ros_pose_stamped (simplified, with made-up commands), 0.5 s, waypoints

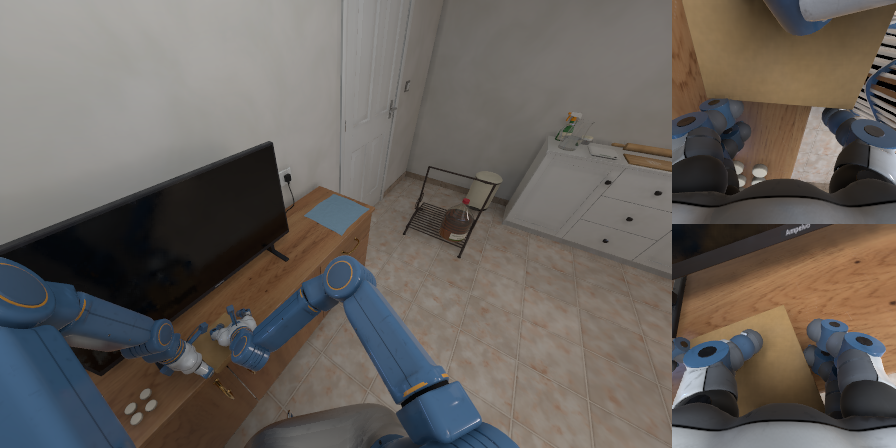R 460 267 56, 68 50 -54, 47 -86 -21, 40, tips 0 -32 116, 15 30 117, -16 31 117. L 358 353 43, 7 -5 -100, -56 -83 0, 73, tips 0 49 117, 15 -47 117, -15 -46 117. Camera 64 -13 778, 75 -12 -65, -16 -99 0
right_pose: {position: {x: 0.4597, y: 0.2673, z: 0.0565}, orientation: {x: -0.861, y: -0.169, z: -0.434, w: 0.205}}
right_gripper: {position: 0.0401}
right_thumb: {thumb_x: 0.0000, thumb_y: -0.0321, thumb_z: 0.1155}
right_index: {index_x: 0.0153, index_y: 0.0303, index_z: 0.1174}
right_middle: {middle_x: -0.0155, middle_y: 0.0309, middle_z: 0.1171}
left_pose: {position: {x: 0.3580, y: 0.3530, z: 0.0432}, orientation: {x: 0.956, y: -0.290, z: 0.042, w: 0.014}}
left_gripper: {position: 0.0727}
left_thumb: {thumb_x: 0.0000, thumb_y: 0.0486, thumb_z: 0.1165}
left_index: {index_x: 0.0154, index_y: -0.0469, index_z: 0.1172}
left_middle: {middle_x: -0.0153, middle_y: -0.0465, middle_z: 0.1172}

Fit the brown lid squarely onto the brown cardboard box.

right_pose: {position: {x: 0.4679, y: 0.2560, z: 0.0625}, orientation: {x: -0.861, y: -0.169, z: -0.432, w: 0.209}}
right_gripper: {position: 0.0363}
right_thumb: {thumb_x: 0.0000, thumb_y: -0.0323, thumb_z: 0.1156}
right_index: {index_x: 0.0153, index_y: 0.0310, index_z: 0.1175}
right_middle: {middle_x: -0.0172, middle_y: 0.0235, middle_z: 0.1148}
left_pose: {position: {x: 0.3533, y: 0.3565, z: 0.0479}, orientation: {x: 0.955, y: -0.292, z: 0.043, w: 0.014}}
left_gripper: {position: 0.0729}
left_thumb: {thumb_x: 0.0000, thumb_y: 0.0496, thumb_z: 0.1156}
left_index: {index_x: 0.0184, index_y: -0.0462, index_z: 0.1164}
left_middle: {middle_x: -0.0147, middle_y: -0.0462, middle_z: 0.1172}
